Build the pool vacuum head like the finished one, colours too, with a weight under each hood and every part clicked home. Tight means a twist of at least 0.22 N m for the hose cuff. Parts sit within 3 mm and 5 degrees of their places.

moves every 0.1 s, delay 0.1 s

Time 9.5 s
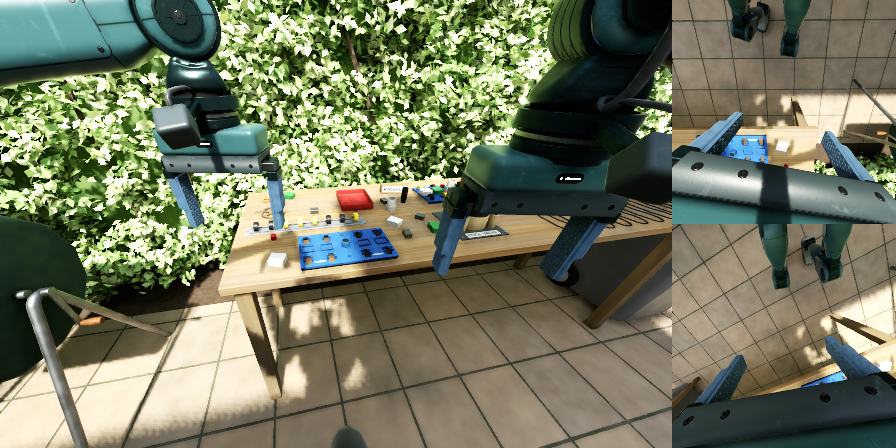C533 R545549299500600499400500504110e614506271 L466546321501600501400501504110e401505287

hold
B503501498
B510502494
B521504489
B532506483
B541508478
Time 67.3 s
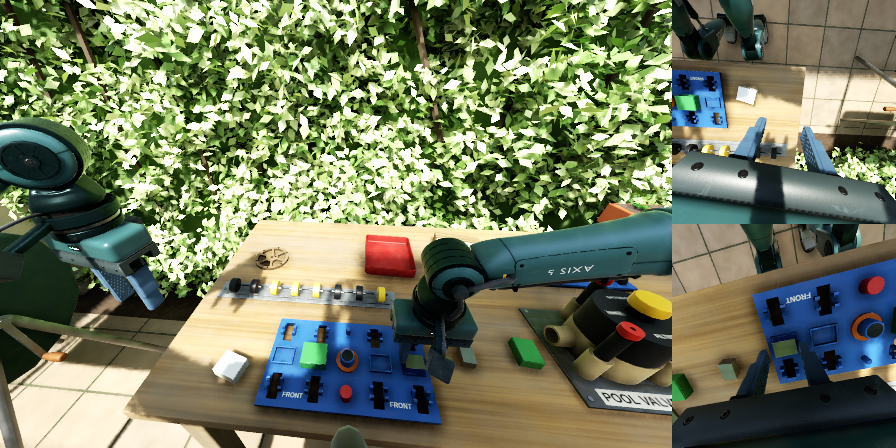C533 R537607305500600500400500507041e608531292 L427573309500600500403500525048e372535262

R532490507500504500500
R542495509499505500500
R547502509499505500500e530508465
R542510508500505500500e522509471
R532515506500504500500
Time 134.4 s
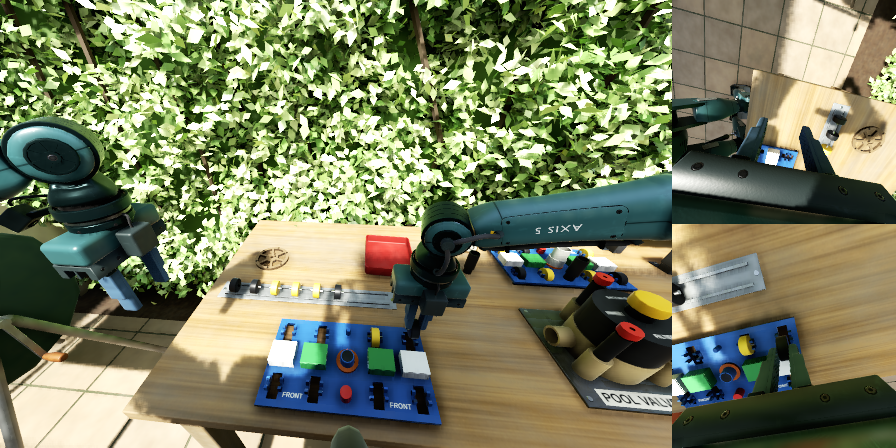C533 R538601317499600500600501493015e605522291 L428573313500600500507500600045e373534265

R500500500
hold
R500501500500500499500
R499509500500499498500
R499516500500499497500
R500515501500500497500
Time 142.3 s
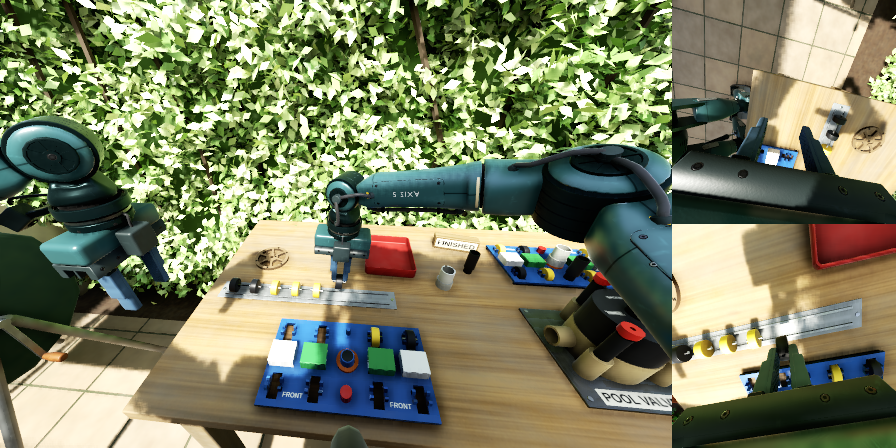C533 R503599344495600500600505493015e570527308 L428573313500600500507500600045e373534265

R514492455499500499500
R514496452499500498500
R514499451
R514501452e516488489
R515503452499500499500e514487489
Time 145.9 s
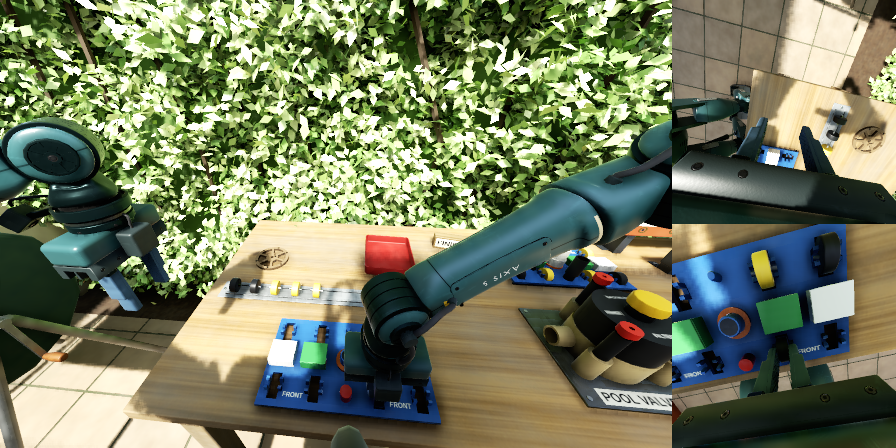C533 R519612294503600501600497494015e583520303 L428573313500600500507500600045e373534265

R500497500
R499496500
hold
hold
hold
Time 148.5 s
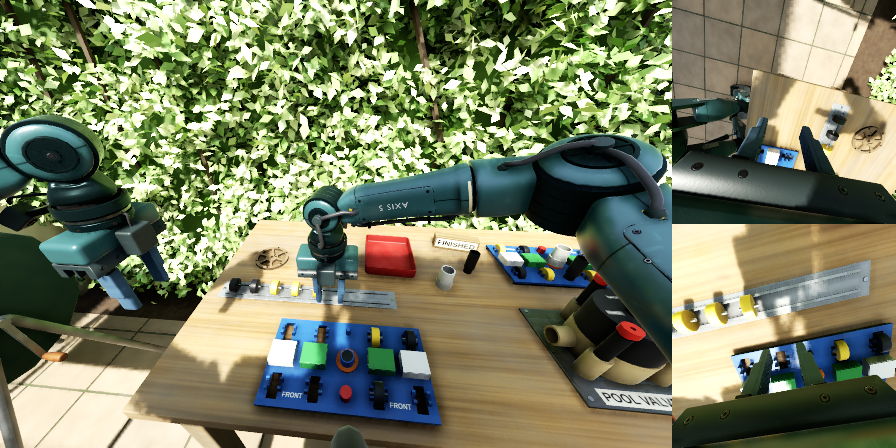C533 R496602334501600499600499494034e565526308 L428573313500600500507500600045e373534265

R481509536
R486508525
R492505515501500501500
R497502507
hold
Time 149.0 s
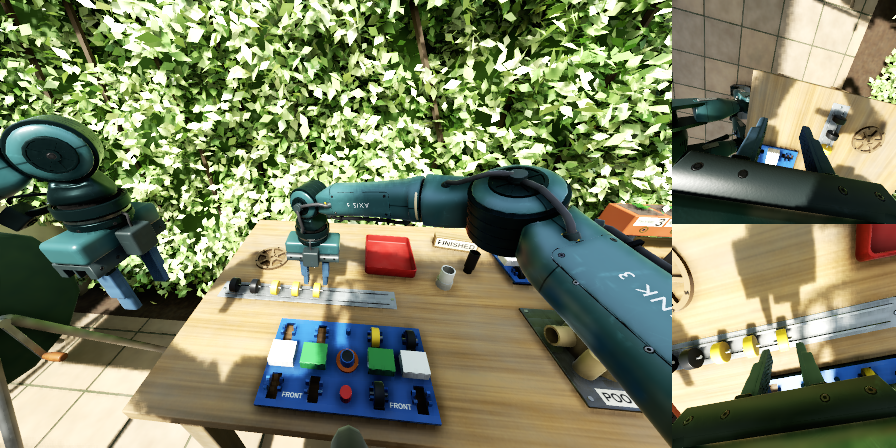C533 R488605348500600500600500494034e551534310 L428573313500600500507500600045e373534265

R500500500
hold
R501501500
R501505501500501503500
R501509501500501505500
R500510501500501504500
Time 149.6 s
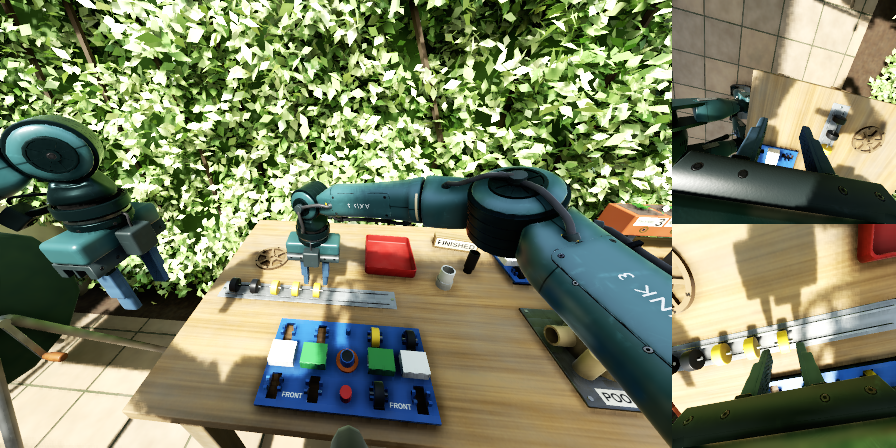C533 R488606349498600500600502494034e552535310 L428573313500600500507500600045e373534265

R499509500
R500507500
R501504500
R500502500
hold
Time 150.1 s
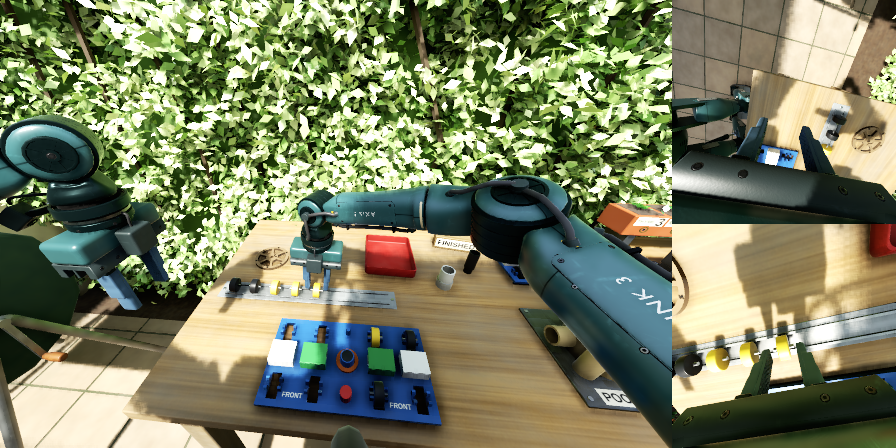C533 R488610349495600500600505493034e554538310 L428573313500600500507500600045e373534265

R500500500501500500466
hold
R500500500500500500500
R500500500
hold
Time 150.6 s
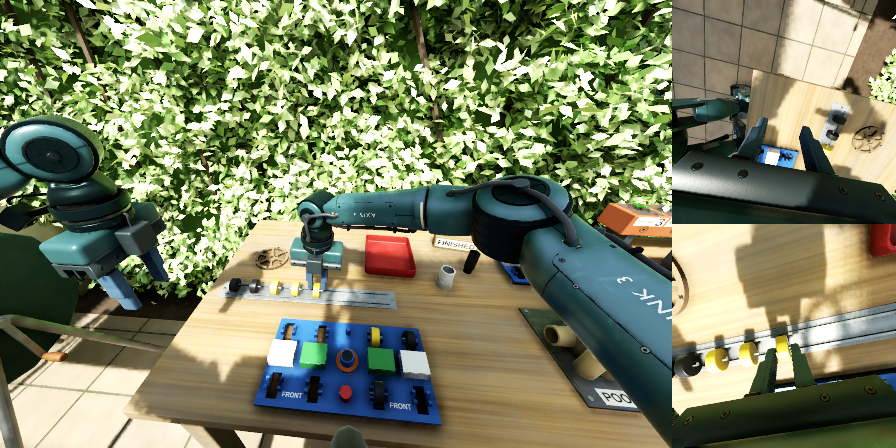C533 R488611349494600501600506493016e554537310 L428573313500600500507500600045e373534265

hold
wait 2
R500495500
R500488500
R500479499
R501473496
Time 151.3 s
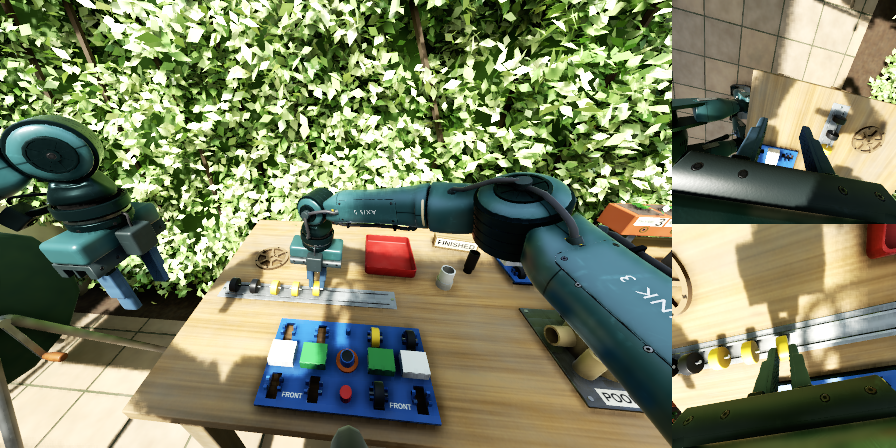C533 R488608349495600501600506493015e554536310 L428573313500600500507500600045e373534265

R502473487500500499500e507478496
R503479477
R506487467499500498500
R507495460499500498500
R507502457499500498500
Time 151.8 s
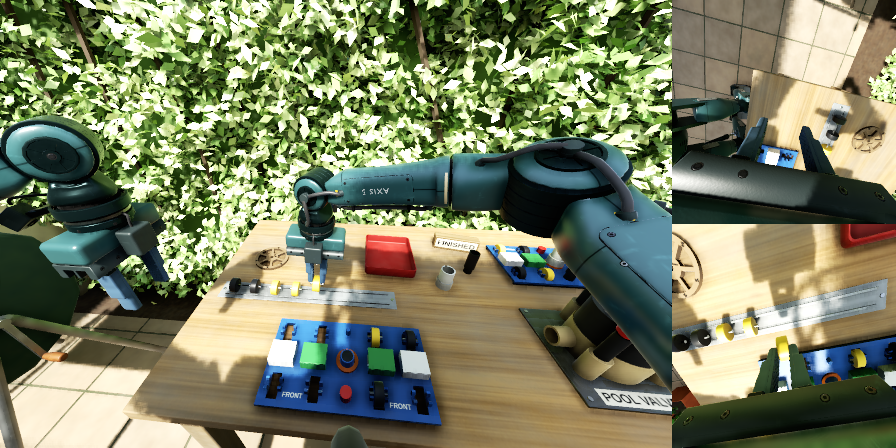C533 R490596339496600501600504493015e560526308 L428573313500600500507500600045e373534265

R506506461499500498500
R505509471499500498500
R503509482
R501508492500500499500
R500507498
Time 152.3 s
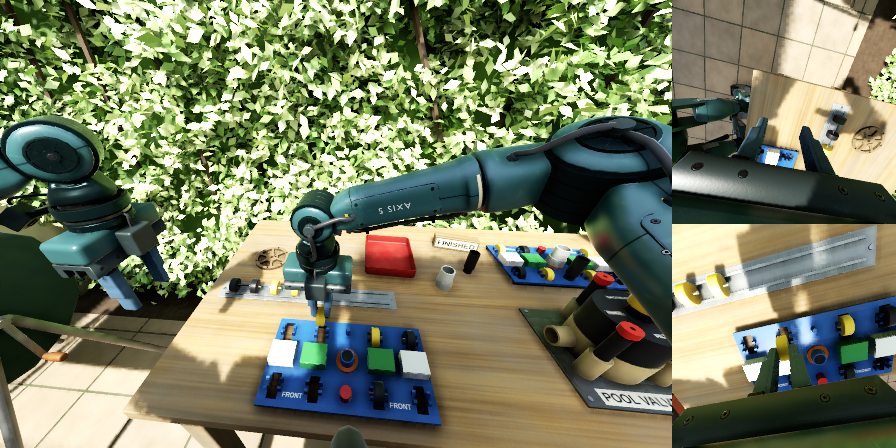C533 R493599321499600500600501493015e564522307 L428573313500600500507500600045e373534265

hold
hold
hold
R500509500500500499500
R500518500500500498500
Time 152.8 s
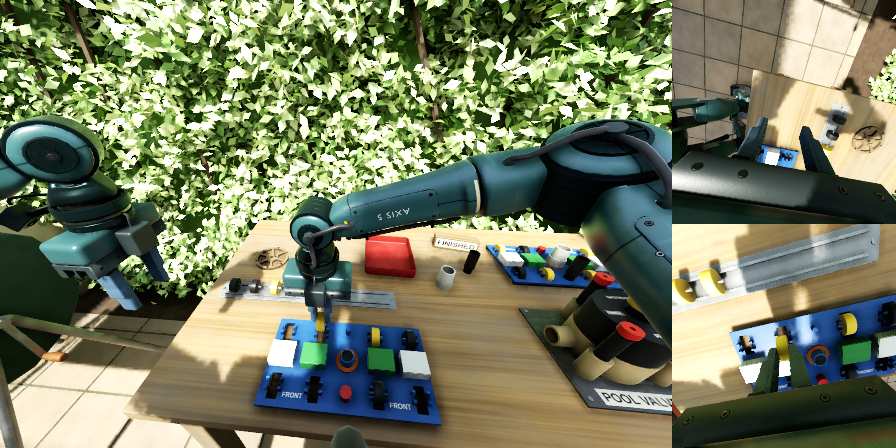C533 R493601321500600500600500493015e564523307 L428573313500600500507500600045e373534265

R499516500
R499509500
hold
R501501500
hold
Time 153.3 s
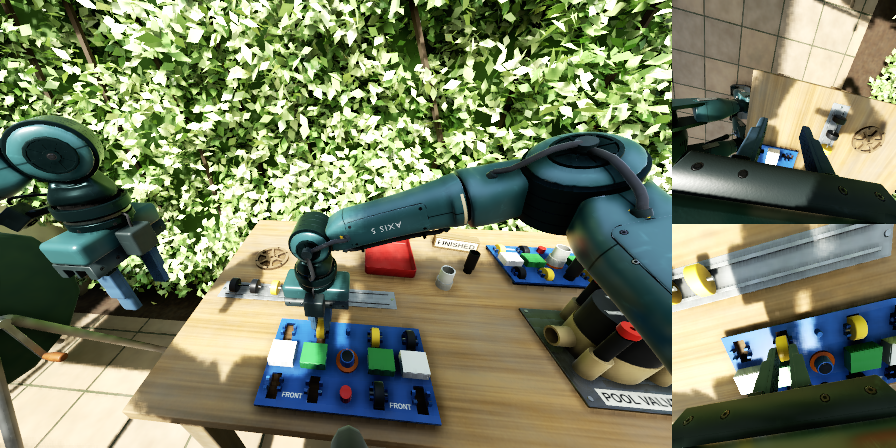C533 R493608321502600500600498493015e562526308 L428573313500600500507500600045e373534265

R500500500
hold
R499503500
R500507500
R500510500
R500511500
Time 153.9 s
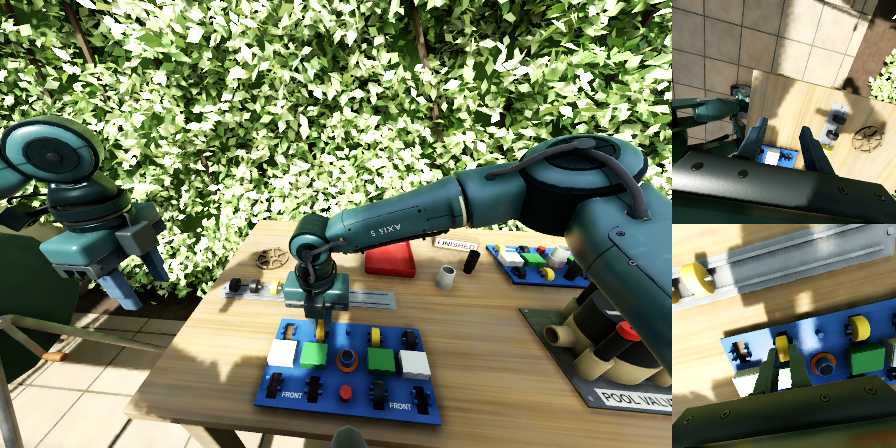C533 R493609321502600500600498493015e562527308 L428573313500600500507500600045e373534265

R500510500
R500509500
R500513500
R500516500
hold
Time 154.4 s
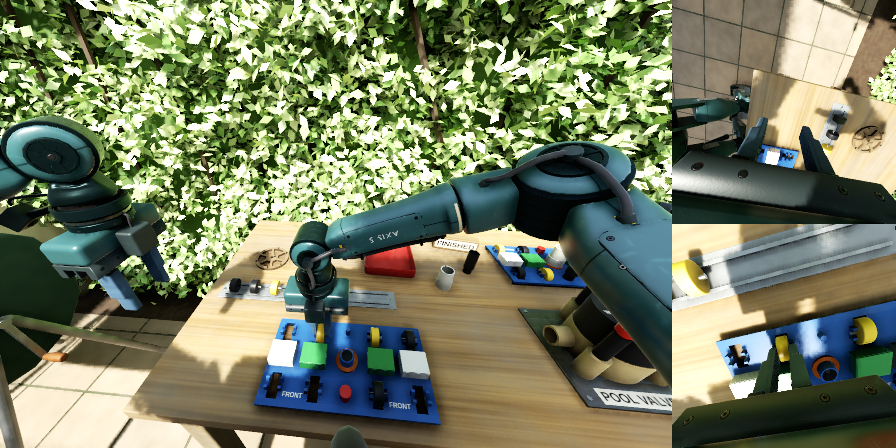C532 R493612321502600501600498493015e561528309 L428573313500600500507500600045e373534266

hold
R500511500
R500506500
R500502500
R500499500
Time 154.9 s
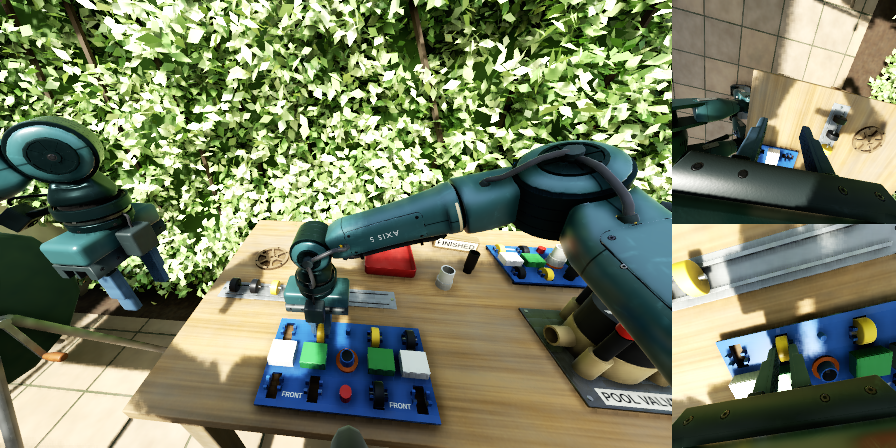C533 R493611321502600501600498493015e561528309 L428573313500600500507500600045e373534265

R500498500
hold
hold
L494500500
R500499500499500500511 L487500500
L474500501
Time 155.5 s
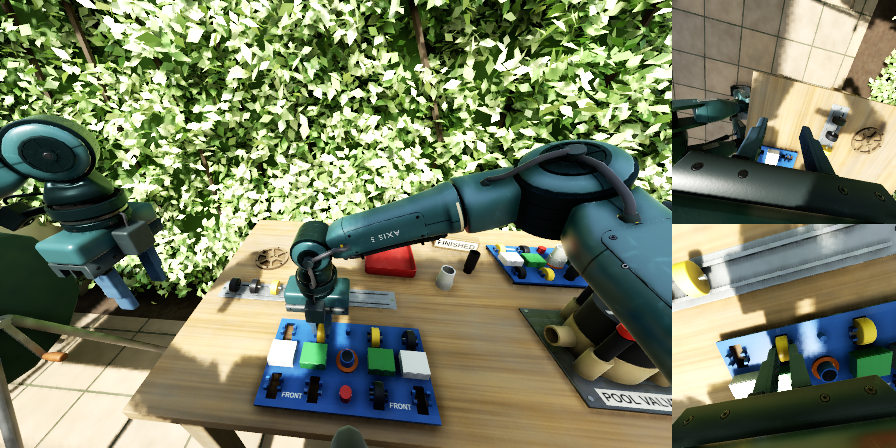C533 R493611321502600500600498493015e561528309 L426572313500600500507500600045e373535264

L463501502
R500495499 L457501502
R499490500 L460500502
R499488502 L471500501
R497489506500500500508 L483500500
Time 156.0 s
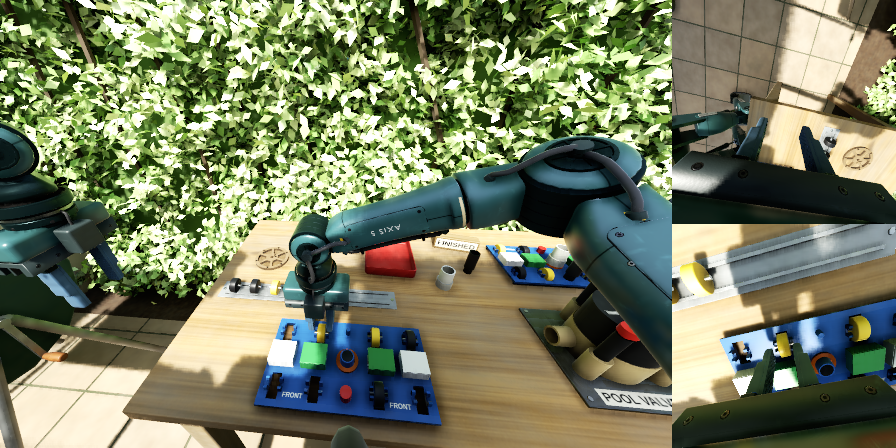C533 R493607321502600500600498493026e562526308 L405573314500600500507500600045e369541253

R490489516 L492500500
R483490527
R478494536500499500500
R474498541500499501500
R474503542
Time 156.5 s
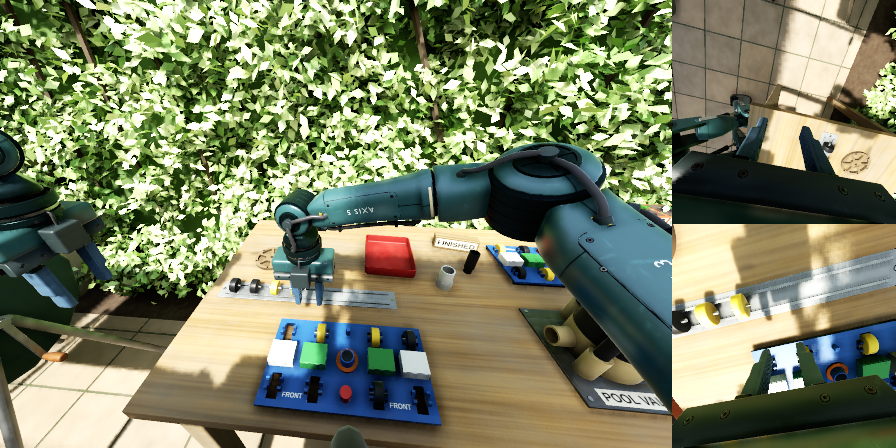C533 R483603337501600499600499493034e550530309 L403573314500600500507500600045e368542252

R476506538
R483506527501499501500
R490505516
R495503508
R498501503
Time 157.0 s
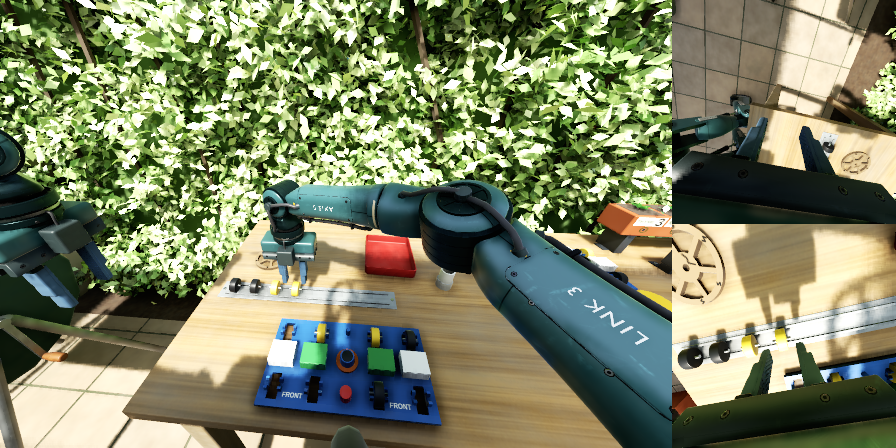C533 R475606349500600500600500494034e537538307 L403573314500600500507500600045e368542252

hold
hold
R500505501500501503500
R500510501501502506500
R501511501
R501509500500500502500
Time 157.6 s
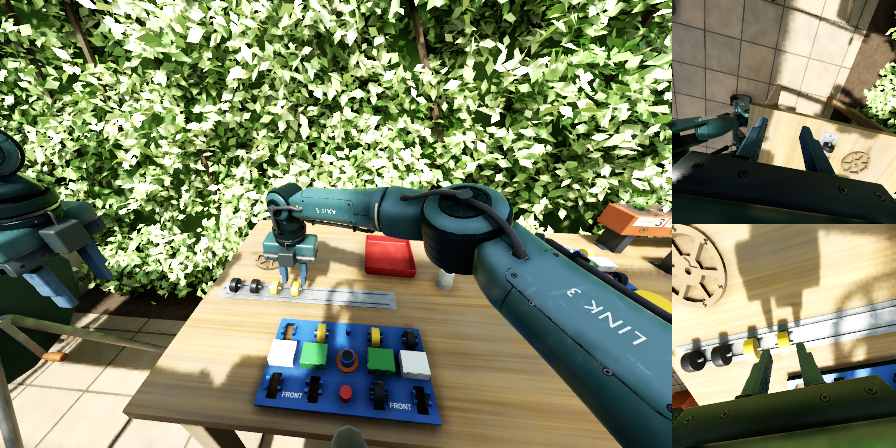C533 R475608350496600501600504493034e539539308 L403573314500600500507500600045e369542252

R500507500
R500504500
hold
hold
R500500500500500500466
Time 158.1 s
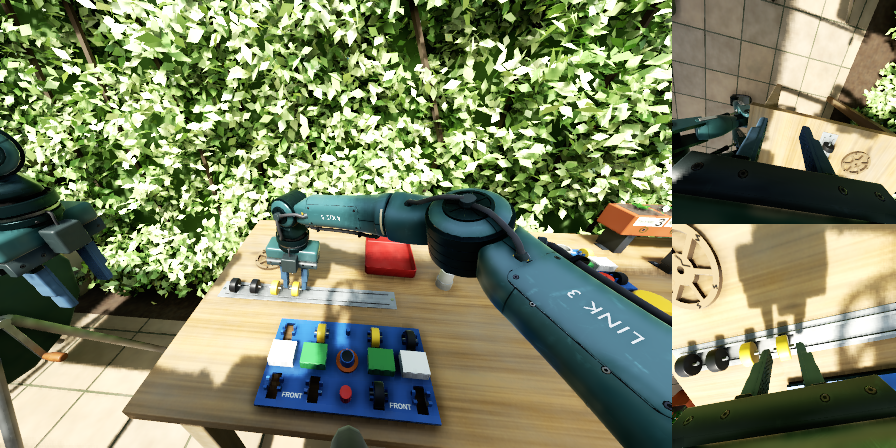C533 R475611350494600501600506493034e540541309 L403573314500600500507500600045e368542252

hold
hold
hold
hold
hold
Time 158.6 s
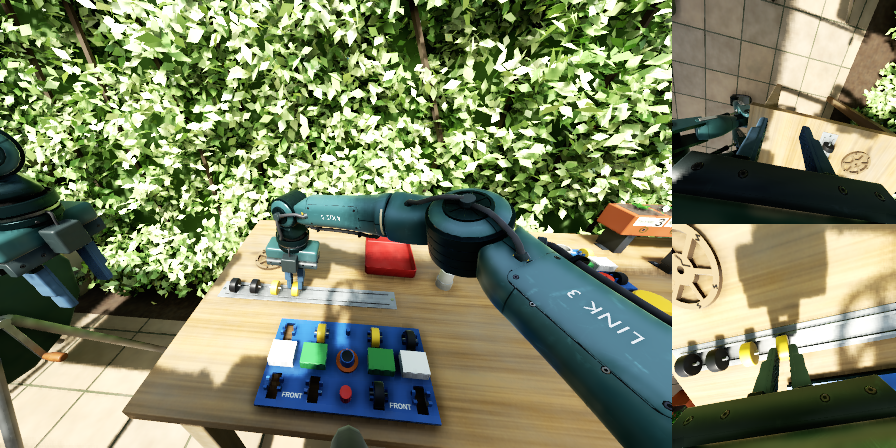C533 R475611350494600501600506493015e540541309 L403573314500600500507500600045e368542252

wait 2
R500494500
R500486500
R500477499
R500471495
R499473484500500499500
